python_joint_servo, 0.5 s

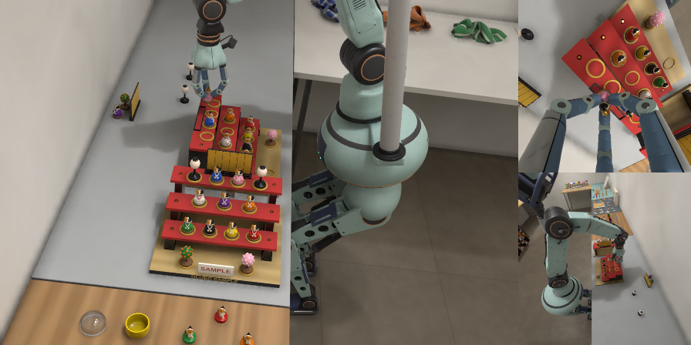R joints -19 9 107 -3 56 -91, 389 136 930, -5 0 -100, -36 93 2, 15, tips 0 -15 146, 14 8 146, -14 8 146. Torso joints 171. Base. Camera 280 1530 1808, -3 -77 -63, -99 -5 11
arm.servo_j([-0.327, 0.158, 1.872, -0.053, 0.978, -1.588])
arm.gripper.move(0.015)
arm.move_thumb(0.000, -0.015, 0.146)
arm.move_index(0.014, 0.008, 0.146)
arm.move_middle(-0.014, 0.008, 0.146)
torso.move(0.171)
base.move(0.000, 0.000, 0.000)

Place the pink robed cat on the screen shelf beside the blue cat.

arm.servo_j([-0.358, 0.171, 1.921, -0.048, 0.928, -1.540])
arm.gripper.move(0.000)
arm.move_thumb(0.000, -0.004, 0.140)
arm.move_index(-0.002, -0.001, 0.137)
arm.move_middle(0.002, -0.001, 0.137)
